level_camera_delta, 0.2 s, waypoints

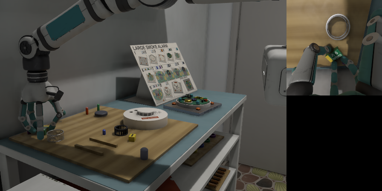R -321 297 796, 0 100 0, -100 0 -1, 39, tips 0 -28 147, 113 -37 129, 16 22 147, -16 22 146, -111 -36 131. Base. Camera 326, 0 23 97, 100 0 0

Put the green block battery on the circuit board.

R501500500500500500496t500504500i500500500m498497500r502498500l498499498 B500500500
